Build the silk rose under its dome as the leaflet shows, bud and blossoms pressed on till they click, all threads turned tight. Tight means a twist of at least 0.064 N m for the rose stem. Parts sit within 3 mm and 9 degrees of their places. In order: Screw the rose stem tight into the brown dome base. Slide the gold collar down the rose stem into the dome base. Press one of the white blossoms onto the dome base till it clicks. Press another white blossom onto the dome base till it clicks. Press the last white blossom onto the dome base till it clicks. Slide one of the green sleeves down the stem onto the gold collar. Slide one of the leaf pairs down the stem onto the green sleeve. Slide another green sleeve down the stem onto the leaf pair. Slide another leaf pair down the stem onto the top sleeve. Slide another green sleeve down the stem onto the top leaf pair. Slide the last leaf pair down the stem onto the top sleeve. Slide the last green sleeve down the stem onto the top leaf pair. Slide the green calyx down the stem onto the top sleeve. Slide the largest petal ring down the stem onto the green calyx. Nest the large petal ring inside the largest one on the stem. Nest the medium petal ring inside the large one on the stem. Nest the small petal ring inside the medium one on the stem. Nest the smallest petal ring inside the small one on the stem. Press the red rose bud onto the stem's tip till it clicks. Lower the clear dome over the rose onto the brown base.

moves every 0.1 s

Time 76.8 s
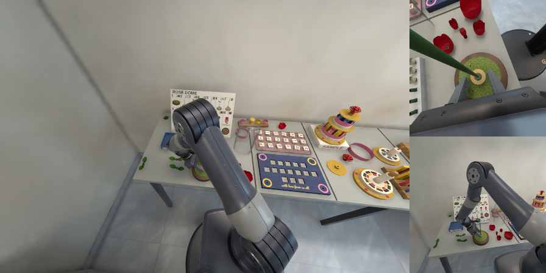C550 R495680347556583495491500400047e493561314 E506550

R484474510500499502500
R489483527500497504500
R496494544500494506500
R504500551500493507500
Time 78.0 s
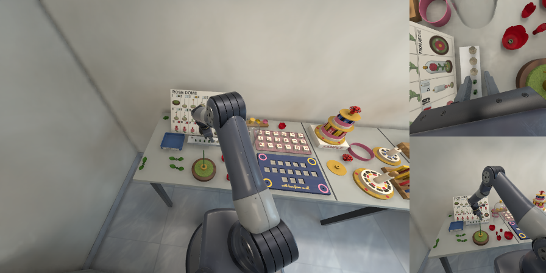C550 R509677392533594504514499401031e515565330 E506550

R516503508501498503500
R509501504
hold
R501499499500500500500
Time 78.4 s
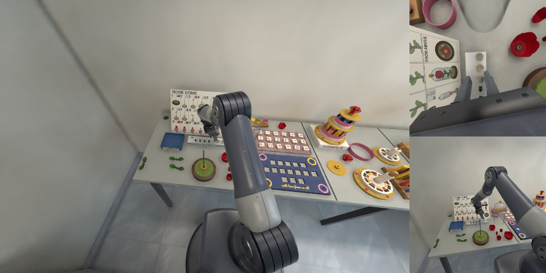C550 R515678395529596505517500401031e518566331 E506550

hold
hold
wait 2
R497507498
R494514498
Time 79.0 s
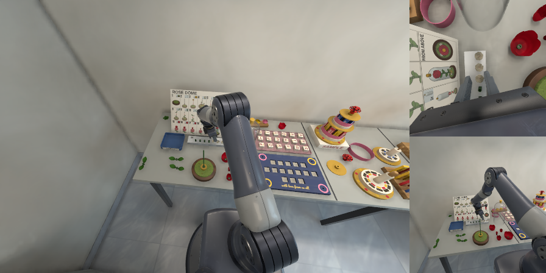C550 R514680395529596505517500401031e517566332 E506550

R495516499
R497515499
R499512499
R500509499
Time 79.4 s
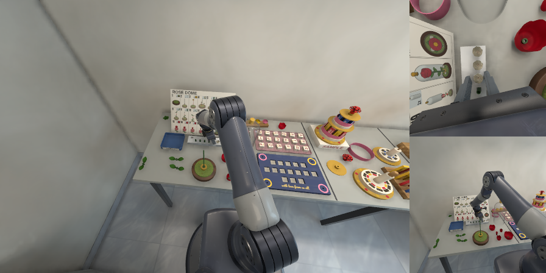C550 R512687395529596505517500401031e516571334 E506550

R501505499
hold
hold
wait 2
R500499499500500500497
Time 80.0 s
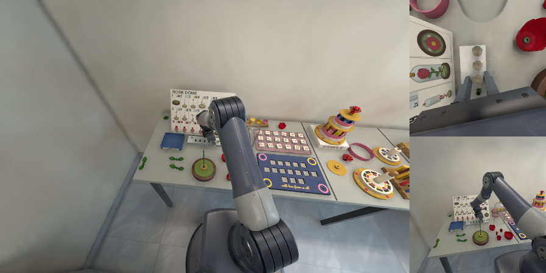C550 R512688395529596505517500401031e515572334 E506550

hold
R501499499500500500497
hold
R501499499500500500497
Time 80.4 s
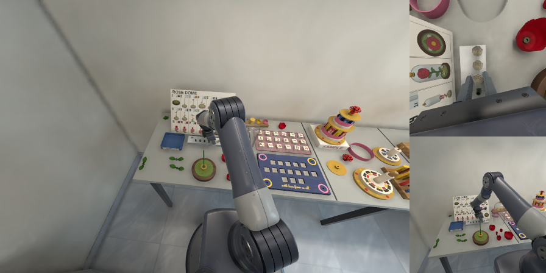C550 R512688395529596505517500401022e515572334 E506550

hold
R501499499500500500497
hold
hold
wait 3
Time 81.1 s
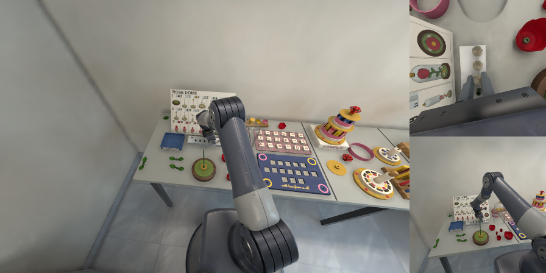C550 R512688395529596505517500401020e515572334 E506550

R500489499
R499479497
R491477488500503500500
R481481479500506500500
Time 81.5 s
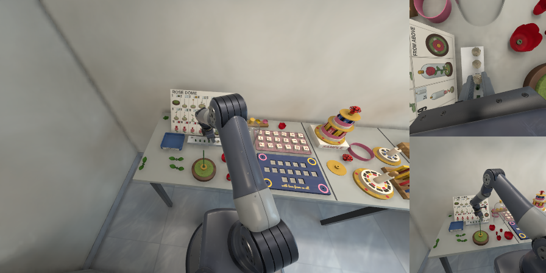C550 R511681393529596504515500401020e515567331 E506550

R473488470500509500500
R468493465500511500500
R466496463500511500500
R467496461500511501500
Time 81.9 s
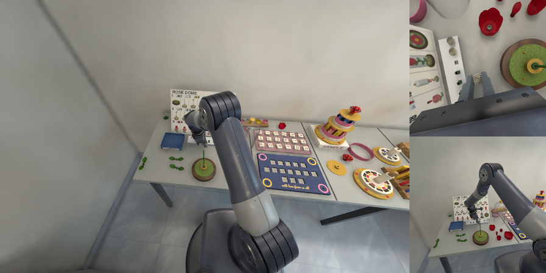C550 R497677379530595500500500400020e508562324 E506550

R470496460500512501500
R475496459500512500500
R488497462499511500500
R501497465499510500500
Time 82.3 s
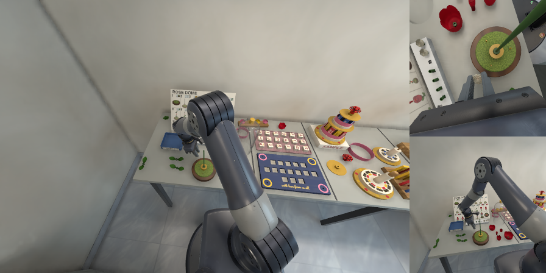C550 R487676361529595495483500401020e502557317 E506550

R507498474500507501500
R508499483500504501500
R506499492499502500500
hold
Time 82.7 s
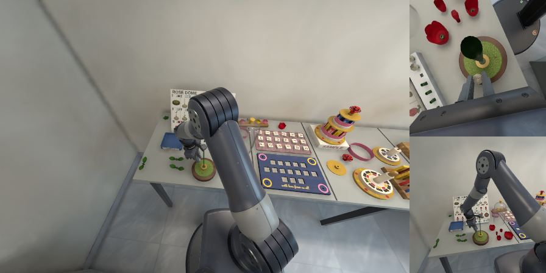C550 R490676353528596493475500403020e503553314 E506550

hold
hold
hold
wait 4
R501505498
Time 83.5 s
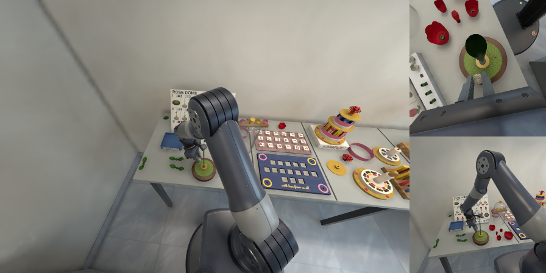C550 R490675354529596492475499403020e504553314 E506550

R502509497501501500500
R502510498
R501508499
R501507500
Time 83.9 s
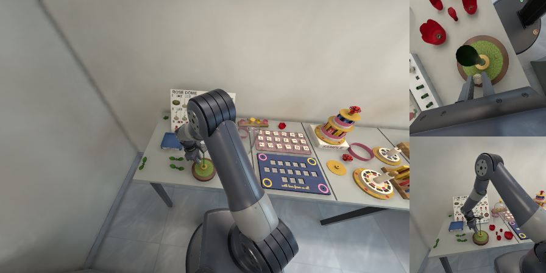C550 R490680353529596493474500403020e502555315 E506550

R501506500
R501503499
hold
hold
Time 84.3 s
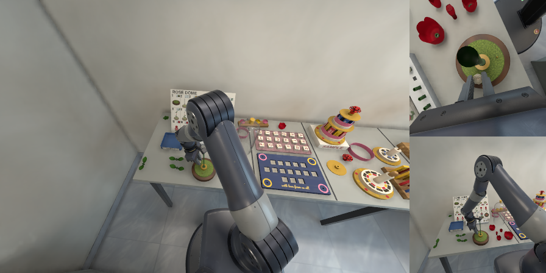C550 R490681353529596493475500403020e502556316 E506550

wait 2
R500500500500500500497
hold
R501502499
R501505499500500500497
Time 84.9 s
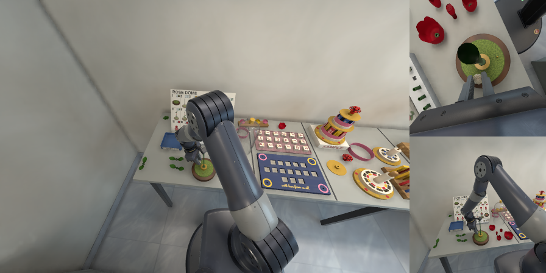C550 R490682353529595493475500403019e502557316 E506550

R501507499500500500497
R500507499
R500507499
R501506499500500501500
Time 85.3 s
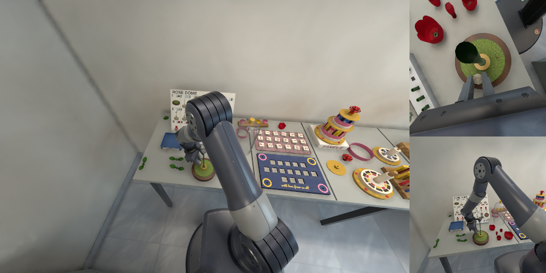C550 R490683353529595493475500403019e501558317 E506550

R501503499
R501500499
hold
R501500499500500500497
hold
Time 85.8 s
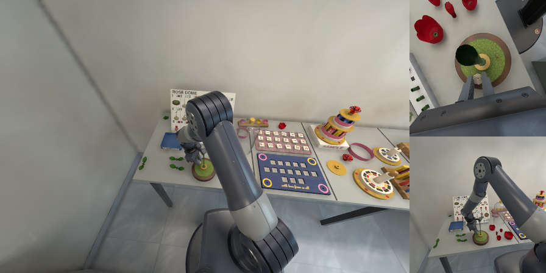C550 R490683353529595493475500403019e501557317 E506550

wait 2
R501498499500500501496
R501496499500500501509
hold
R500496499500500500509
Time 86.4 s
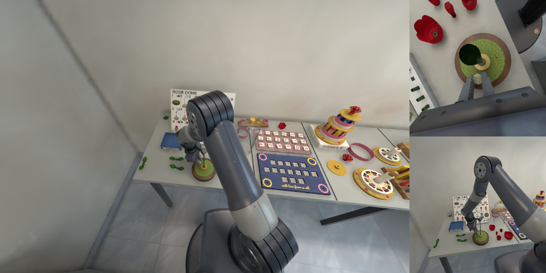C550 R491683353528596493475500403019e502557316 E506550

R500497500500500500509
R500497500500500500509
R501497500500500500509
R500497500500500500509
R500497499500500500509
R500498499500500500509
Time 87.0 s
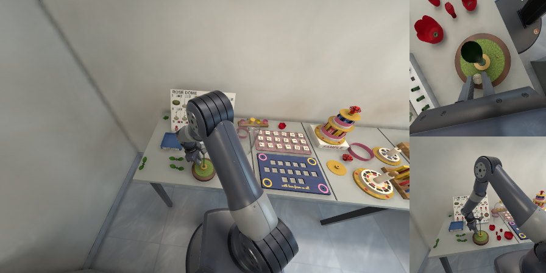C550 R490682353528596492475500403020e502557316 E506550

hold
hold
R501497499500500500511
hold
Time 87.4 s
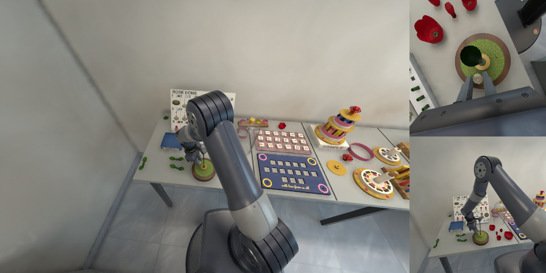C550 R490682353528596492475500403029e502557316 E506550

hold
hold
hold
hold
R498490500
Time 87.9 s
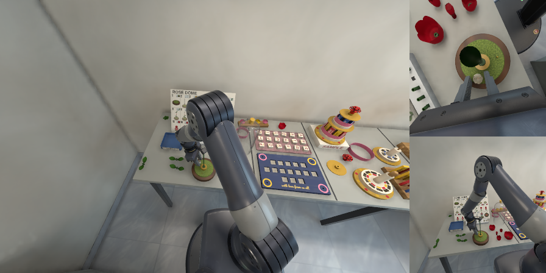C550 R490682353528596492475499403031e502556316 E506550

R496480503
R496477512501498500500
R499480522501495500500
R504488534500493500500
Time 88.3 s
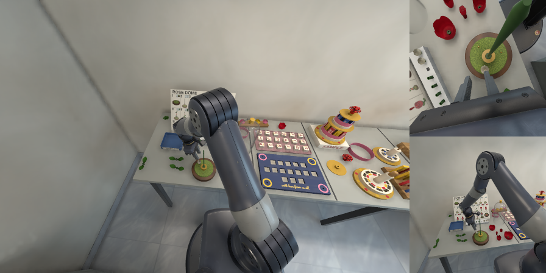C550 R489673361528596494480500402031e504554315 E506550

R511496542500491500500
R518499544500490500500
R524499542500489500500
R530500536501490500500
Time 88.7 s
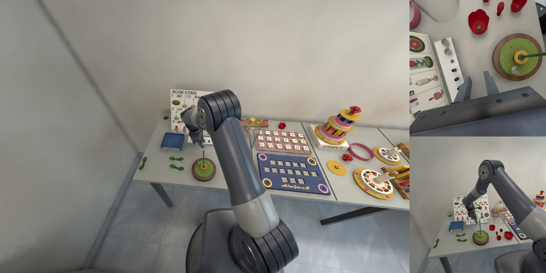C550 R497673379529596498495500400031e508559322 E506550

R534502532501490500500
R538505527501490500500
R540507521500490500500
R536507516500491500500
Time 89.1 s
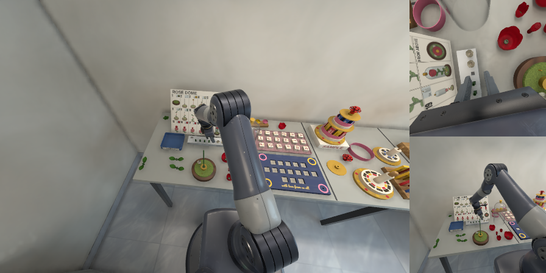C550 R513675391529596502510500400031e516562328 E506550

R531507511501493499500
R524505507501495499500
R516503504500496500500
R509501501
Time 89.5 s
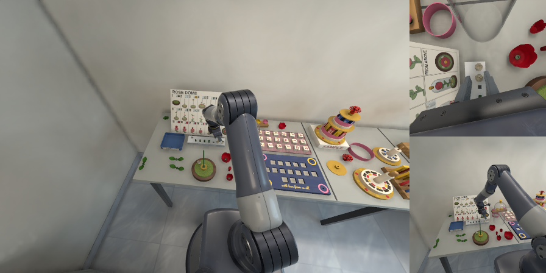C550 R522678394529596505517500401031e521564331 E506550

hold
R500499499501500500500
hold
hold
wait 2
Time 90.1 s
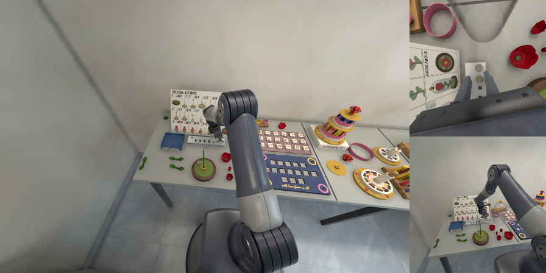C550 R522678394529596505517500401031e521564331 E506550

R498507499
R495514499
R495516500
R498515500
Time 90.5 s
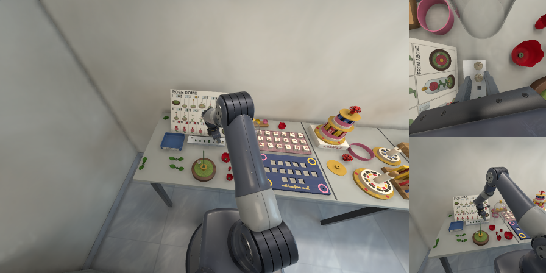C550 R520683394529595505517500401031e520567333 E506550

R500513499
R501510498
R501505499
hold
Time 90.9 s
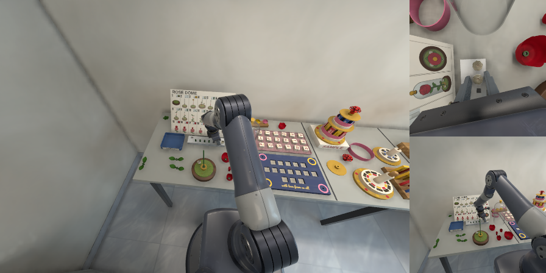C550 R520688394529596505517500401031e519570334 E506550

hold
hold
hold
R500499499500500500497
hold
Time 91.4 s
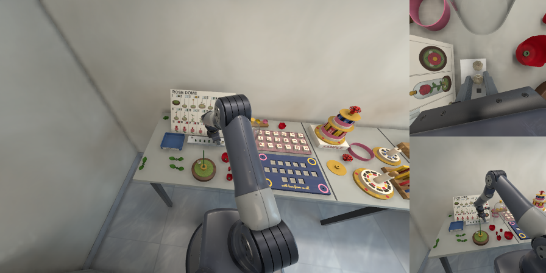C550 R520688394529596505517500401028e519570334 E506550

R501499499500500500497
R501499499
R501499499500500500497
hold
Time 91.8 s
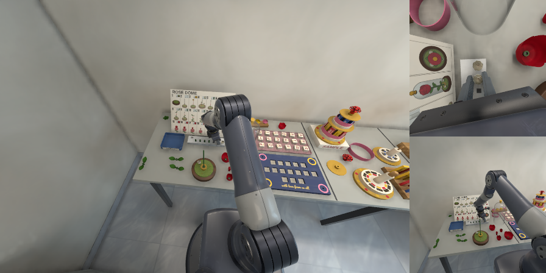C550 R520688394529595505517500401022e519570334 E506550

R501499499500500500497
hold
hold
hold
R500499499
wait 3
R501488499
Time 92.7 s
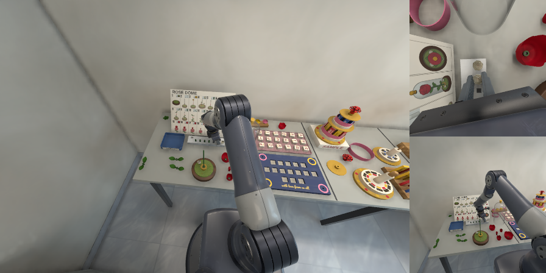C550 R520688394529595505517500401020e519570334 E506550

R499476497
R492468490500497501500
R484465482500494500500
R477465476500492500500
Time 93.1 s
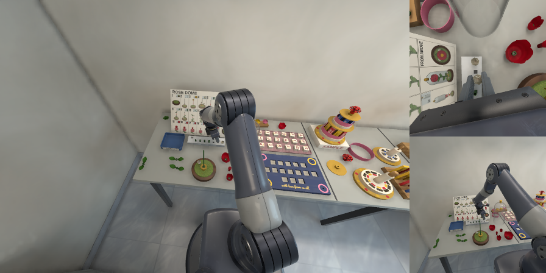C550 R516675391529596506521500402020e519560328 E506550

R472466471500490500500
R470467469500490500500
R469469468500490500500
R468472466499489500500
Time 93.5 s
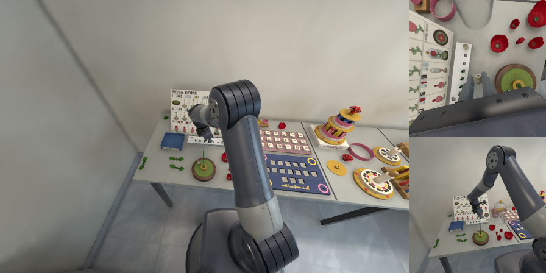C550 R503661378527595511536501407020e515548314 E506550

R468477465499489500500
R467483464500489500500
R467491462500489500500
R475504459500488500500
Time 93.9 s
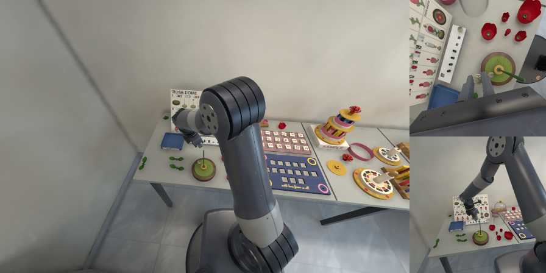C550 R489654362526595516552500414020e510540301 E506550

R486517457500487500500
R501528461499487501500
R513534468499489501500
R519534474500490500500
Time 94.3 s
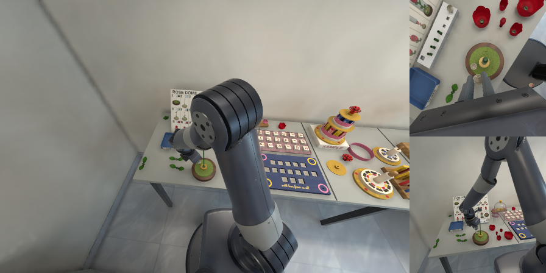C550 R488665345522595520567500426020e507539297 E506550

R519529480500492500500
R515521486500494500500
R511514491500496500500
R507507495
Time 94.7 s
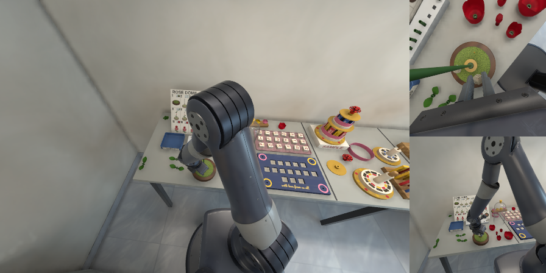C550 R494675338520595522574500433020e506541299 E506550

hold
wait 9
R501500500
hold
hold
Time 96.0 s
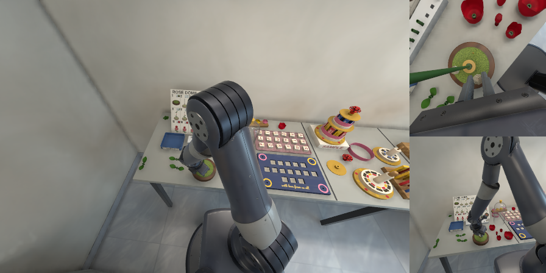C550 R495676338520595522574500433020e506541300 E506550

hold
R501504500
R500509500500500501500
R500510500
